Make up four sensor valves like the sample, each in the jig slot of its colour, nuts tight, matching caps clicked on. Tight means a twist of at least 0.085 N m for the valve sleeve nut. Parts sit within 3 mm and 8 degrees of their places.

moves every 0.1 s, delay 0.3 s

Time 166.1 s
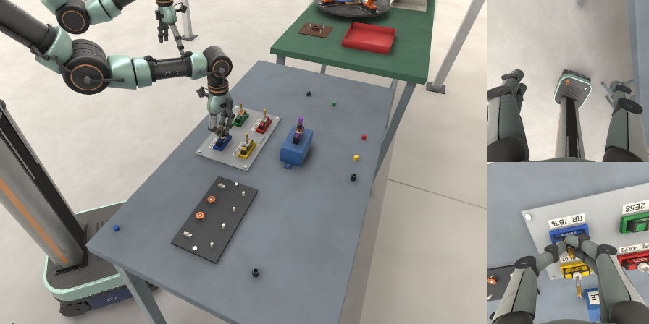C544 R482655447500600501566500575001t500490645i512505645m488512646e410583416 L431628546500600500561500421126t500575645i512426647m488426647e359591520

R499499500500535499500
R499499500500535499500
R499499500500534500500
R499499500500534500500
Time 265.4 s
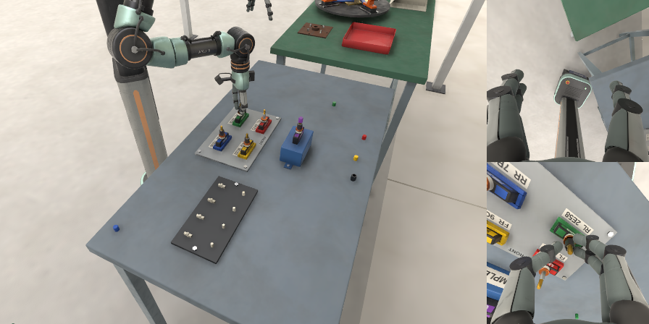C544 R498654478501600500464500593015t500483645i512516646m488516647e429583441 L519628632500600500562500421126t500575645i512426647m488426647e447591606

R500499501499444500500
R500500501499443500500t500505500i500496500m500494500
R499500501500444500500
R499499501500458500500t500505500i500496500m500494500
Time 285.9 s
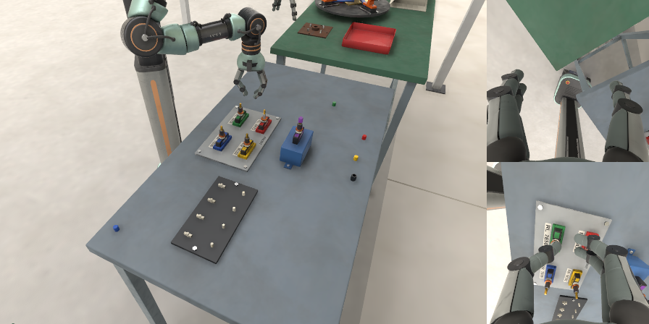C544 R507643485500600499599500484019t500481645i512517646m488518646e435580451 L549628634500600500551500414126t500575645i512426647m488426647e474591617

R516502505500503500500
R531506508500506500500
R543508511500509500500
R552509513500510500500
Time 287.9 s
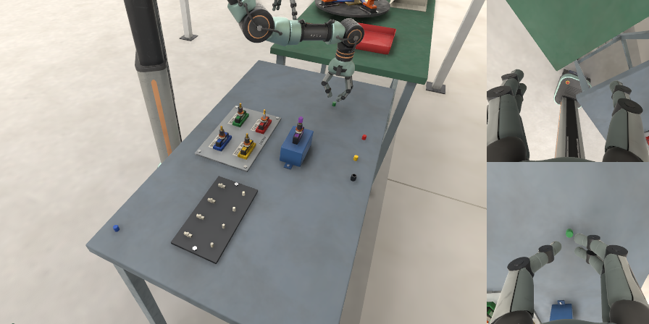C544 R587658505500600500589500454019t500481645i512517646m488518646e509587492 L549628634500600500551500414126t500575645i512426647m488426647e473591617

R500504500
R500510500
R500514500
R500515500t500503500i500497500m500496500
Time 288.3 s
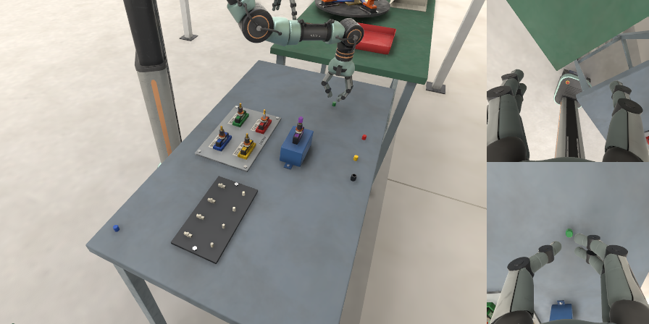C544 R587659505500600500589500454019t500481645i512517646m488518646e509587492 L549628634500600500551500414126t500575645i512426647m488426647e473591617

R500512500t500504500i500496500m500495500
R500509500i500496500
R499505500t500504500i500496500m500495500
Rt500504500i500496500m500495500
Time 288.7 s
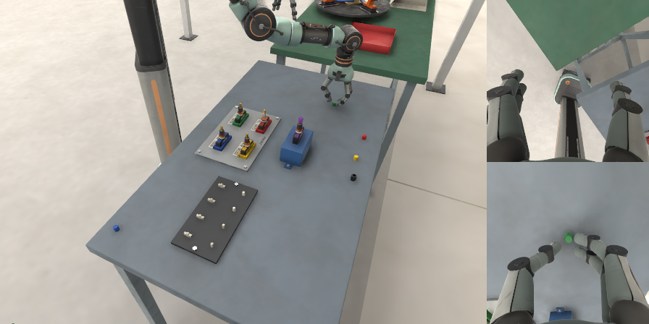C544 R587664505500600500589500454018t500482645i512517646m488517646e511585492 L549628634500600500551500414126t500575645i512426647m488426647e473591617

Ri500496500m500495500
Rt500499500i500501500m500495500
R499498500m500495500
R497492499t500504499i500496499m500498499
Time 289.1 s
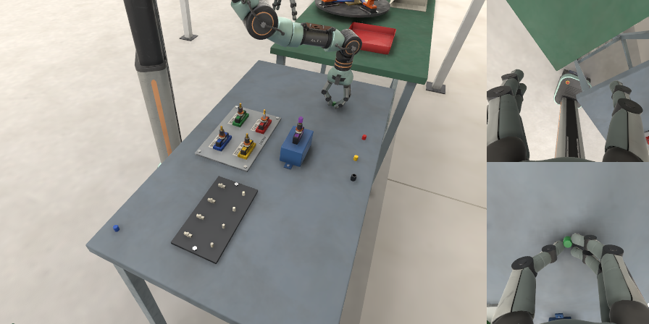C544 R587667505500600500589500454008t500487645i512513647m488510647e512585493 L549628634500600500551500414126t500575645i512426647m488426647e473591617

R493485498500501500500t500512495i500490496m500493496
R481482494500503500500t500519491i500484493m500489493
R467482491500505499500t500519491i500483493m500488494
R454485487499507499500t500516492i500481492m500492496
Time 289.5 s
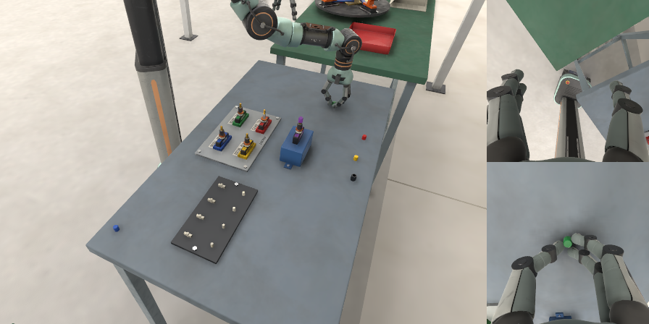C544 R587666505500600500589500454006t500486645i512513647m488506646e511585492 L549628634500600500551500414126t500575645i512426647m488426647e473591617

R447487485499508499500i500480491
R441488483499508499500i500479491
R438487482499508499500
R438487482499507500500
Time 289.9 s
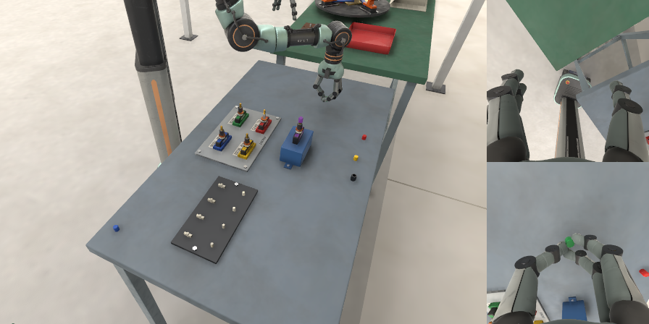C544 R571658500502600499584498446000t500492643i512514647m488499642e489595485 L549628633500600500551500414126t500575645i512426647m488426647e473591617

R438487482499506500500
R437487482499505499500
R438487483
R437487483
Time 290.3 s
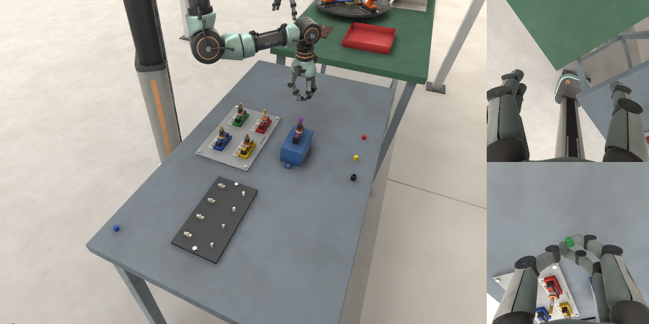C544 R545652492503600498578496438000t500492643i512513647m488499642e463596473 L549628634500600500551500414126t500575645i512426647m488426647e474591617

R438487482499499500500
R442488483499496499500
R446488485499494499500t500514493i500478490
R460491489500494500500
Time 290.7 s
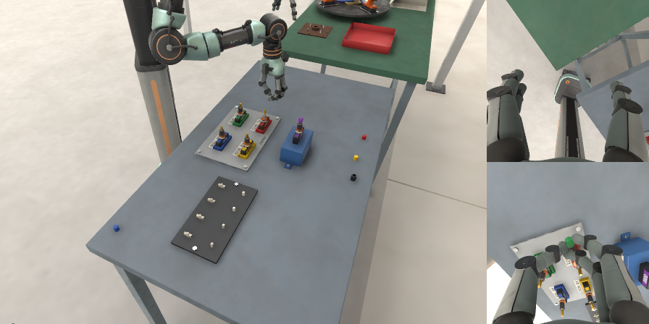C544 R519647485505600496576494435000t500492643i512513647m488499642e439585455 L549628633500600500551500414126t500575645i512426647m488426647e474591617

R475494493500496500500
R487497497500498500500
R496499500500499500500
hold
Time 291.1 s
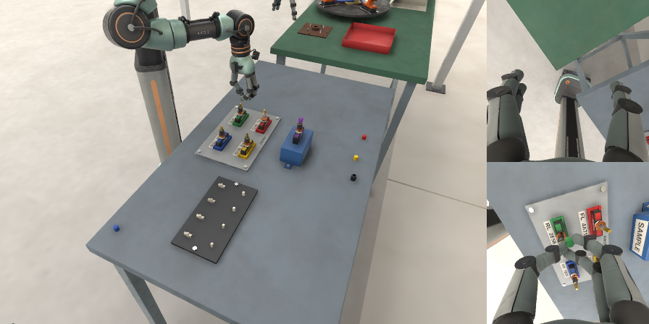C544 R498642478506600496581492442000t500492644i512513647m488499642e428567439 L548627633500600500551500414126t500575645i512426647m488426647e474591617

hold
hold
R498500500
R498502500501500497500
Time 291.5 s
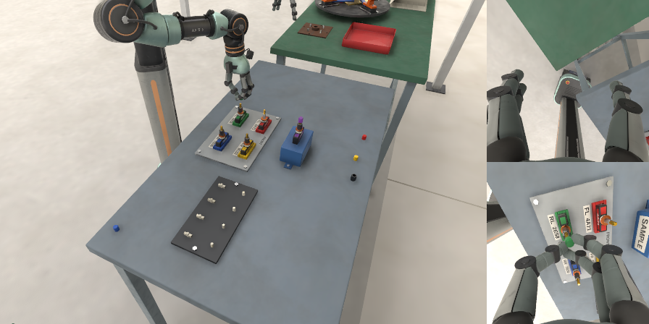C544 R497642478507600496582492443000t500492644i512513647m488499642e428566439 L549628634500600500551500414126t500575645i512426647m488426647e474591617

R497503500501500495500
R497504500501500495500
R497505500502500495500
R498505500501500495500
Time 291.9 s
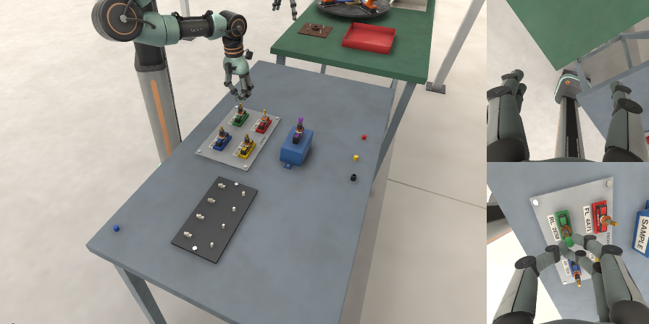C544 R496643478509600497581491443000t500492644i512513647m488499642e427565439 L549628633500600500551500414126t500575645i512426647m488426647e474591617

R498504500501500497500
R498504501501500498500t500514494i500478489
R499505500
R499505500
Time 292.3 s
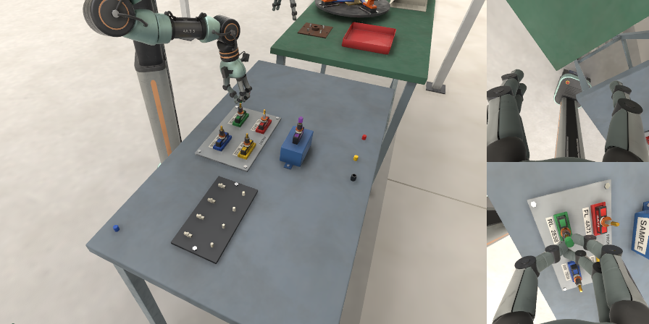C544 R496645478516599499580486442000t500492644i512513647m488499642e423562439 L549628633500600500551500414126t500575645i512426647m488426647e474591617

R499505500
R499505500
R499505500
R499505501
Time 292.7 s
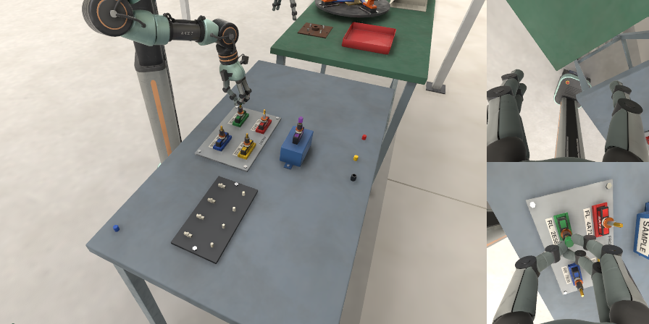C544 R496648478517599499580486442000t500491644i512513647m488499642e422563441 L549628633500600500551500414126t500575645i512426647m488426647e474591617

R499505500
R499506499
R499506499
hold
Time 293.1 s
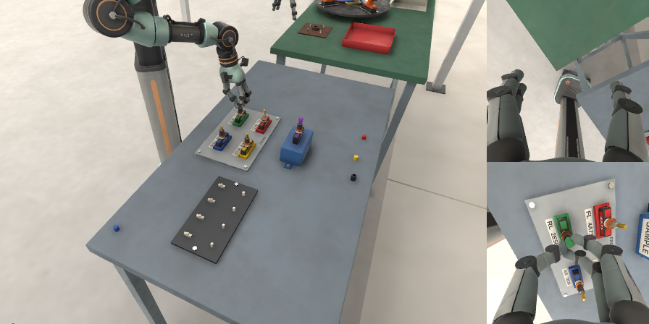C544 R496650478517598499580485442000t500491644i512513647m488499642e420564443 L549628634500600500551500414126t500575645i512426647m488426647e474591617

R499499499
hold
hold
hold
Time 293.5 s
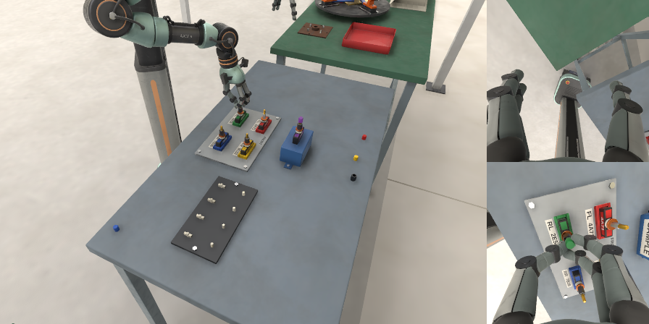C544 R496650478517598499580485442000t500492644i512513646m488499642e420565444 L549628634500600500551500414126t500575645i512426647m488426647e474591617

hold
hold
hold
R499499500t500511495i500483492m500495498
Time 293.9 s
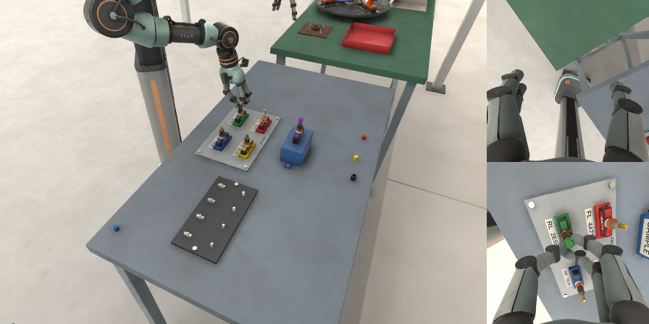C544 R496650478517599499580486442000t500491644i512513646m488498642e421564443 L549628633500600500551500414126t500575645i512426647m488426647e474591617

Rt500504498i500494498m500498499
Rt500499500i500501500m500501500
Rt500498500i500502500m500502500
Rt500497500i500502500m500504500
Rt500496500i500503499m500504500
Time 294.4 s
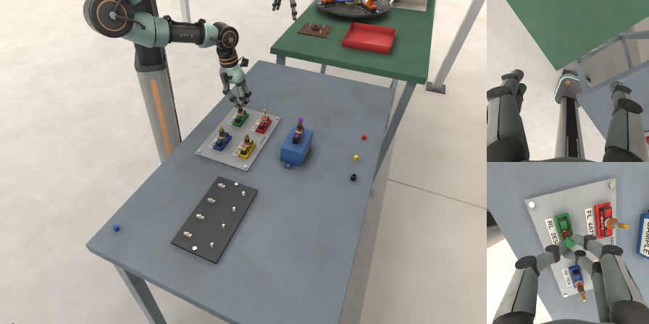C544 R496650478517599499580486442000t500491644i512513647m488499642e421564443 L549628633500600500551500414126t500575645i512426647m488426647e474591617

Rt500494500i500505499m500512502
Rt500494501i500504500m500513503
Ri500502500m500511503
Ri500498500m500507502
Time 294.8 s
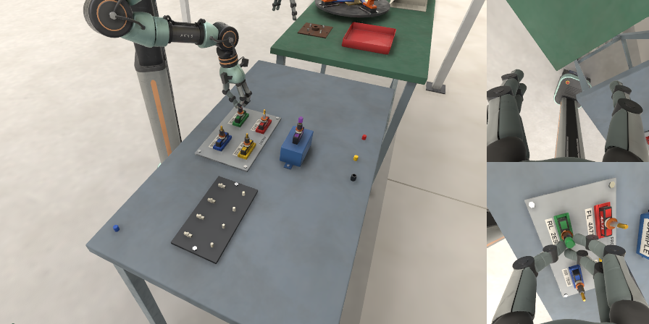C544 R496650478517599499580486442006t500487644i512517646m488503643e420564443 L549628633500600500551500414126t500575645i512426647m488426647e474591617

Ri500498500
Rm500503501
R499497500
R499491500
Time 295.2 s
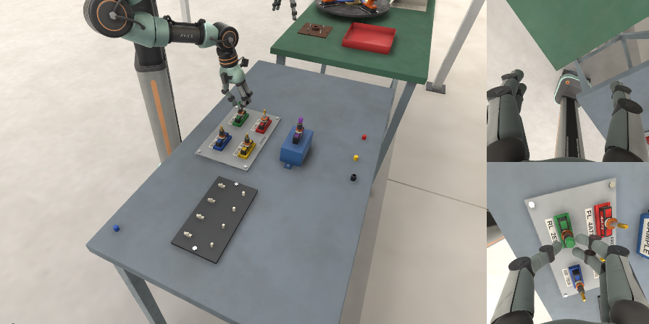C544 R496650478517599499580486442018t500482645i512519646m488515646e420564443 L549628633500600500551500414126t500575645i512426647m488426647e474591617

R500485500500500502500
R501482500501502510500
R502482500501504516500
R501488499501503513500
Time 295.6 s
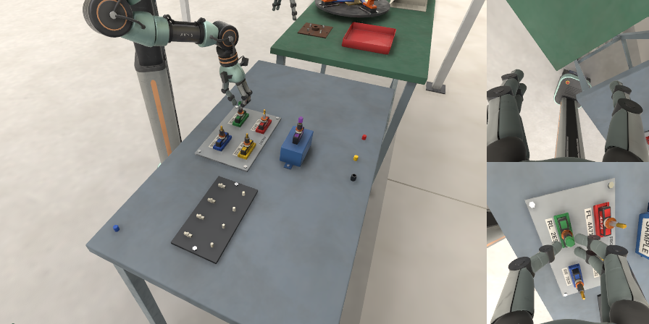C544 R496648478517599499580486442018t500482645i512518646m488517646e421563442 L549628633500600500551500414126t500575645i512426647m488426647e474591617

hold
hold
hold
hold
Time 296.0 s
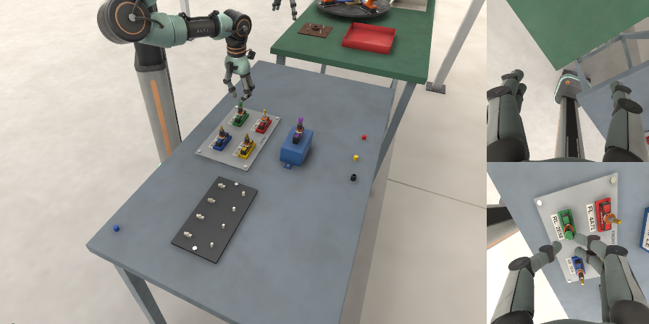C544 R496642478500600500579500439018t500482645i512518646m488517647e435564432 L549628633500600500551500414126t500575645i512426647m488426647e474591617

hold
B502496500
B506485500
B512470500
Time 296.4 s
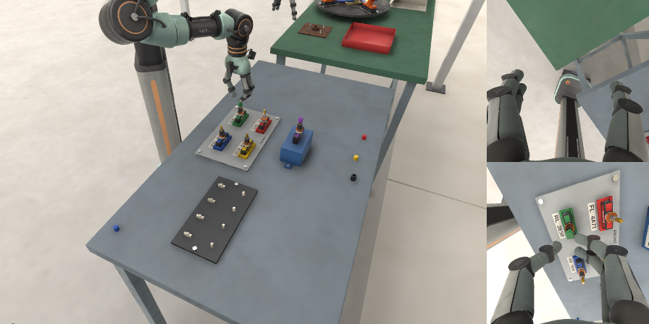C544 R496641478500600500579500439018t500482645i512518646m488517647e434564432 L548627633500600500551500414126t500575645i512426647m488426647e474591617

R502501496500500500500 B516458500
R503502494 B518453500
B517458500
B513467500
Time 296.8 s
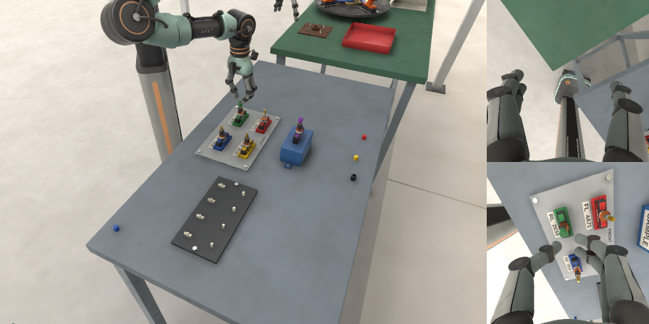C544 R500641472500600499579500439018t500482645i512518646m488517647e441564422 L553628627501600499551499414126t500575645i512426647m488426647e481591607

B507483500
hold
hold
hold
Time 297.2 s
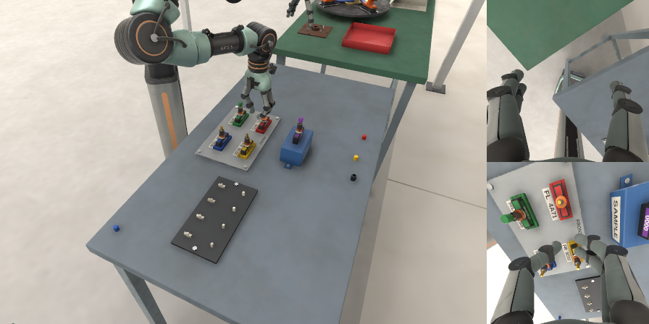C544 R512642454499600501579501439018t500482645i512518646m488517647e449564411 L565627609500600501551501414126t500575645i512426647m488426647e489591595

hold
hold
hold
hold
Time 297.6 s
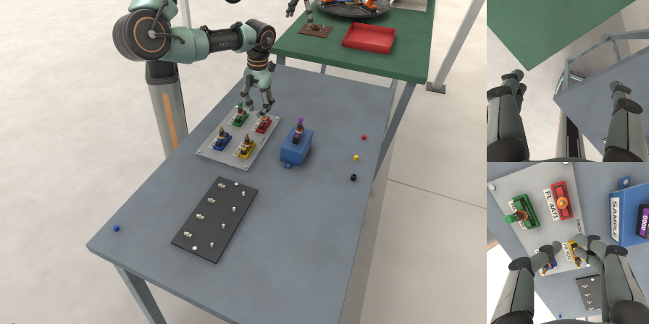C544 R510641457500600499579500439018t500482645i512518646m488517647e449564410 L563628612501600500551500414126t500575645i512426647m488426647e489591595

hold
hold
R500499501t500499500
R509498500500497500500
